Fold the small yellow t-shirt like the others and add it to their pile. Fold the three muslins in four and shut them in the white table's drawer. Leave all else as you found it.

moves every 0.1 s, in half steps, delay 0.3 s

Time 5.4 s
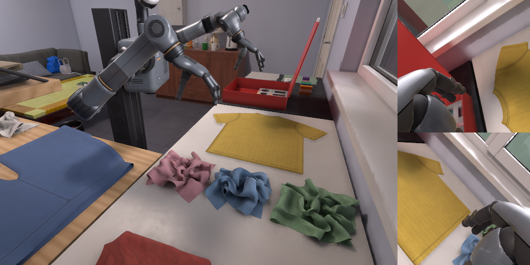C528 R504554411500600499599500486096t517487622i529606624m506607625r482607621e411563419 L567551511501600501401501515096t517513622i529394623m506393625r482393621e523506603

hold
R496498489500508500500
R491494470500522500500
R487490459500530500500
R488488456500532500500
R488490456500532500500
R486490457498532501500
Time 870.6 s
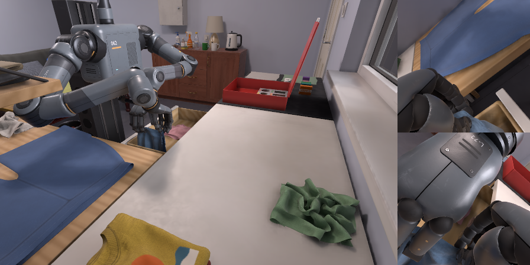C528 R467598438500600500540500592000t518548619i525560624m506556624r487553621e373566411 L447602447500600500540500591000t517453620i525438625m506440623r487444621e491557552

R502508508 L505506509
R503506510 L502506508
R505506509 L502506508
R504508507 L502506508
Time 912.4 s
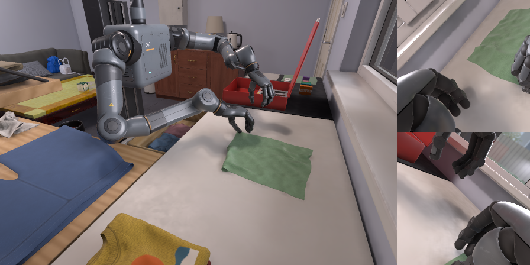C528 R554602449538593501593462505016t517531624i525563625m506563625r486563621e433582408 L577583476502600498430503571044t516483624i526423625m506423625r485423621e538534581

hold
hold
hold
R500512500
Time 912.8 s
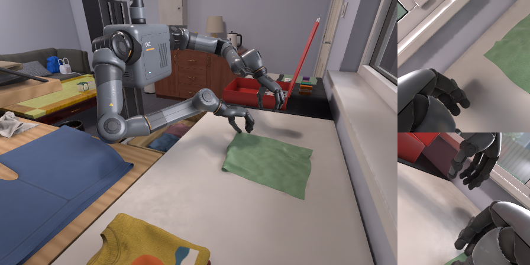C528 R554603448538593501593462504016t517531623i525563625m506563625r486563621e433582408 L584586469502600498419503558045t516484624i526422625m506422625r485422621e540537573

Rt501491502
hold
L503502501
hold
Rt501492502
hold
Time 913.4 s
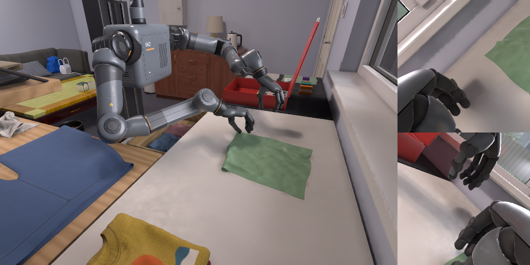C528 R554602449538593501593462505016t517530623i525563625m506563625r486563621e433582408 L584585469503600498419503558045t516484624i526422625m506422625r485422621e540537573

hold
R495512508501498502500
R488510519501492502500
R484508528500488500500
R482510532500488500500t500492501 L502500499
R482510532501488502500
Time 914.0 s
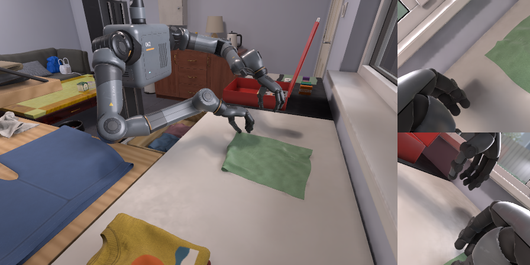C528 R553602450537593502593463506015t517531624i525563625m506563625r486563621e433581408 L584586469503600498419503558045t516484624i526422625m506422625r485422621e540537573

R481510530501486502500
R482508532501486502500
R482508532501486502500
R482508532502486499500
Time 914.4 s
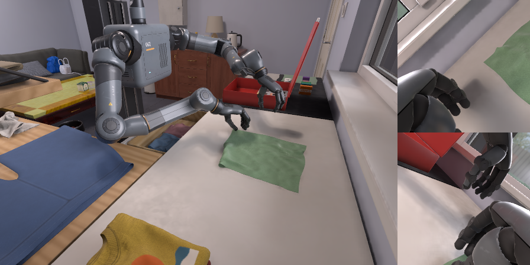C528 R549602456537593505592463515016t517530624i525563625m506563625r486563621e432580407 L584586469503600498419503558045t516484624i526422625m506422625r485422621e540537573

R481508530502486499500t501494502
R481508530501488502500t502495501
R484508531501488502500
R484508531501486502500
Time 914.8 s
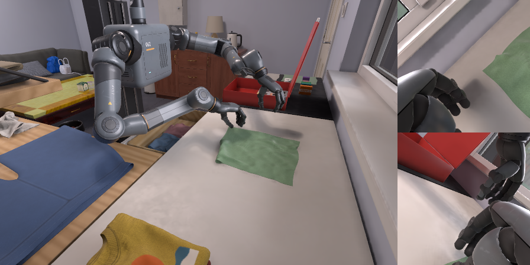C528 R546602463537593510589462524017t516529624i525563625m506563625r486563621e431579406 L584586469503600498419503558045t516484624i526422625m506422625r485422621e540537573

R482506532501486502500
R483506534500488500500t501495501
R483506534500488500500
R485506533501488502500
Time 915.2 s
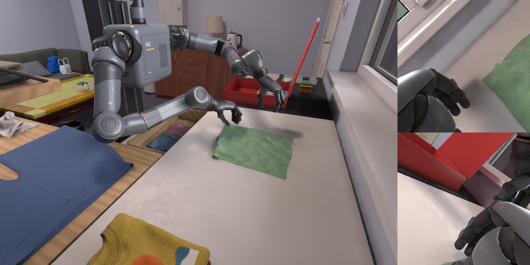C528 R542603470535593513587463533016t517530624i525563625m506563625r486563621e432578404 L584586469503600498419503558045t516484624i526422625m506422625r485422621e540537573

R484504531501488502500t501496501
R484504531500488500500
R485504533500488500500t501497501
R485504533500488500500
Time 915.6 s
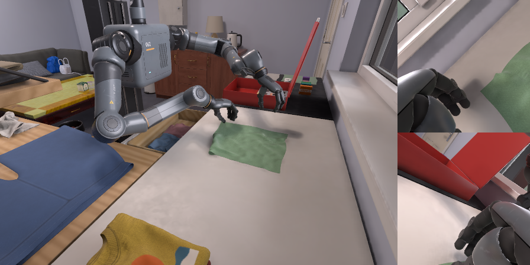C528 R539603477533593517583463541017t517529624i525563625m506563625r486563621e433578404 L584586469503600498419503558045t516484624i526422625m506422625r485422621e540537573

R485504533500486500500t501498501
R485502533501486502500
R484502531501488502500
R487502524502492499500t500498500
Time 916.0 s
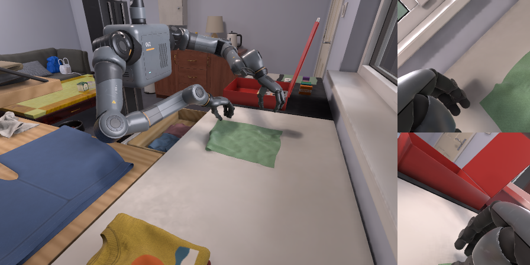C528 R536603484532593519579463548017t517529624i525563625m506563625r486563621e435578404 L584586469503600498419503558045t516484624i526422625m506422625r485422621e540537573

R493502511t500499500
R498502504500498500500
hold
hold
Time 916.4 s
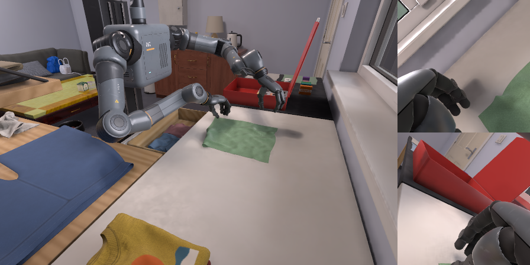C528 R533603490530593522575463554017t517529624i525563625m506563625r486563621e437578404 L584586469503600498419503558045t516484624i526422625m506422625r485422621e540537573

R499484491498504501500t500498500i500501500m500501500r500501500 L499502498500498500500
R501466483498510504500i500502500m500502500r500502500 L497504495499496498500i500501500m500501500r500501500
R502456480498512504500i500503500r500502500 L496506493499496498500
R503458477498512504500m500502500 L496504493500496500500
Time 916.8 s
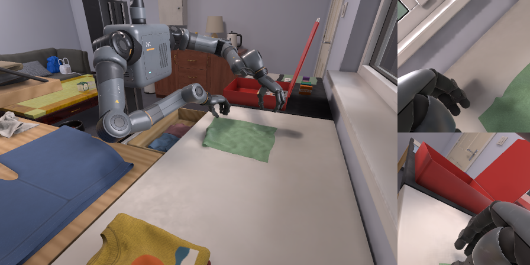C528 R532602490530593522576463554017t517529624i525563625m506563625r486563621e437577404 L584586469503600498419503558045t516484624i526422625m506422625r485422621e540537573

R509470457499516505500i500502500m500502500r500502500 L499504494500496500500
R517484436498522508500 L499506494500496500500t500499500
R518492426496524509500t500498500i500502500m500502500r500503500 L499506494501496502500
R519494423496524509500t500499500m500501500r500501500 L499506494501496502500
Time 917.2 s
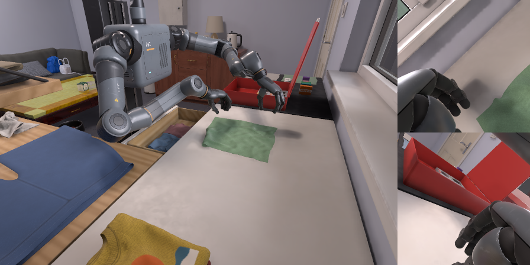C528 R533593485529594518581466548021t517527624i525566625m506565625r486565621e438575402 L584587468503600498417504556044t516484624i526423625m506423625r485423621e540538571

R519494423496526509500t500497500i500503500m500503500r500503500 L500506496502496499500
R520494425496526509500t500499500i500501500m500501500r500501500 L500506496502496499500t500499500
R520492425498524508500t500497500i500503500m500503500r500503500 L499504494500496500500i500501500m500501500
R520492425498524508500t500499500i500501500m500501500r500501500 L499506494
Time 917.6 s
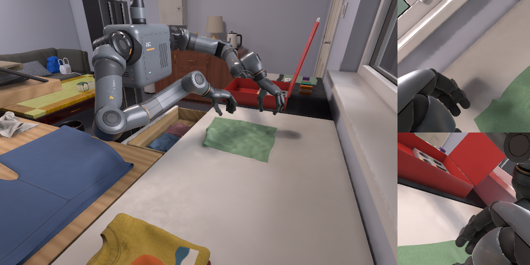C528 R537592468525596511591473532024t517526624i525568625m506567625r486568621e435571398 L583588466502600498415503553044t516483624i526423625m506423625r485423621e540539569

R519494423496526509500t500496500i500503500m500503500r500503500 L497506495501496502500
R519494423495526508500t500499500i500501500m500501500r500501500 L498506497r500501500
R521492422495524508500t500496500i500503500m500503500r500503500e507478484 L500506496500496500500
R520496425496524509500t500499500i500501500m500501500r500501500 L499506494500496500500
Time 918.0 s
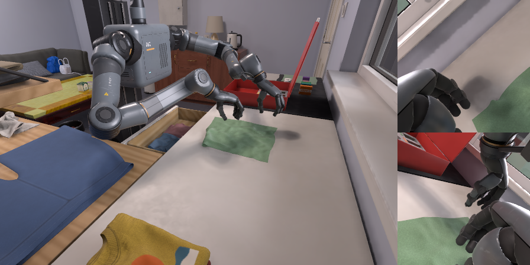C528 R541590451520598505597480515029t517524624i526570625m506570625r485570621e435568395 L583589465503600499414503551042t517483624i526424625m506424625r485423621e541540568

R527504432499524510500t500497500i500502500m500503500r500502500 L498508492500496500500
R532514436501526509500t500499500m500501500 L498512492500494500500
R536520439501526509500t500498500i500502500m500502500r500502500 L498516492501494502500
R535520442501524509500r500501500 L498516492501494502500
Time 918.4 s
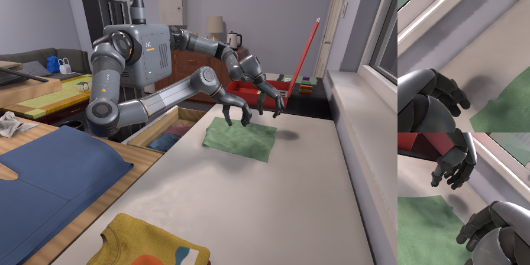C528 R545589434513599500599487496034t517521624i526572625m506572625r485573621e437564393 L583591464502600499412502548042t517482624i526424625m506424625r485424621e541541566

R534520440501524509500t500498500m500502500r500502500 L498516492500494500500
R536518439501524509500m500501500r500501500 L498516492500494500500
R534518440501524509500t500498500i500501500m500501500r500501500 L498514492500496500500
R531518444500524507500r500501500 L499514494500496500500
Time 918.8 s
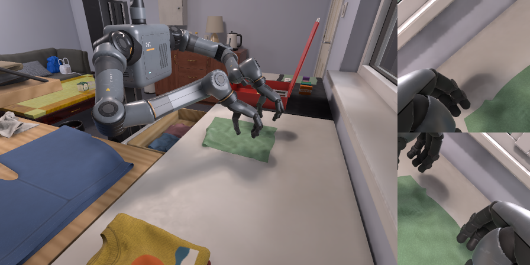C528 R552593421506600500597494477038t517520624i526574625m506574625r485574621e443565394 L582594462501600500410501544042t517482624i526424625m506424625r485424621e540543563

R519512465500514504500 L498510497
L499504498500498500500
R500498500
hold
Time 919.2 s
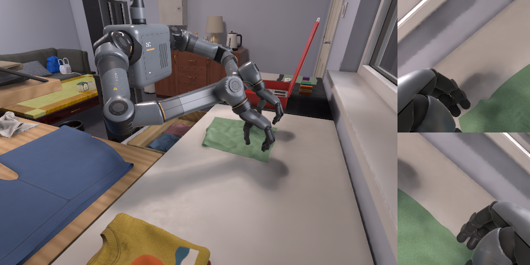C528 R559597408500600500592500460041t517518624i526575625m506576625r485576621e449564396 L582597461501600500409501541042t517482624i526424625m506424625r485424621e540545561

hold
hold
R499508498499502498500 L500506500
R498516497 L500514500
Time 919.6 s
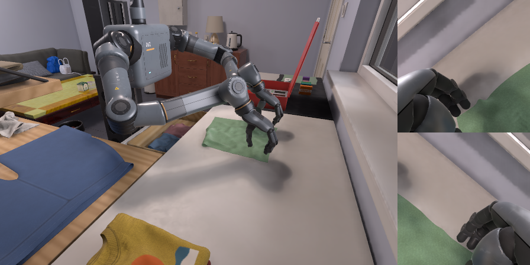C528 R559597408500600501592501460041t517518624i526575625m506576625r485576621e449564396 L582597461501600500408501540042t517482624i526424625m506424625r485424621e540545561

R497518495 L500518500
R497516495 L500518500
R498516497 L499516498e500500500
R498516497499500498500 L499514498498500501500
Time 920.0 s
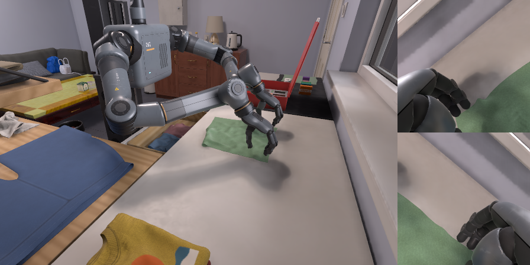C528 R559599407500600500591500459041t517518624i526575625m506576625r485576621e448565396 L582600461501600500408501540042t517482624i526424625m506424625r485424621e540546560

R499510498 L500508500
hold
R500500500
hold
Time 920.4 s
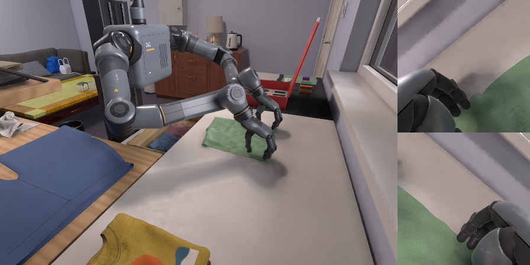C528 R558602406501600500591499459041t517518624i526575625m506576625r485576621e447566396 L582603460501600499408501540042t517482624i526424625m506424625r485424621e540547560

hold
hold
hold
L498498501
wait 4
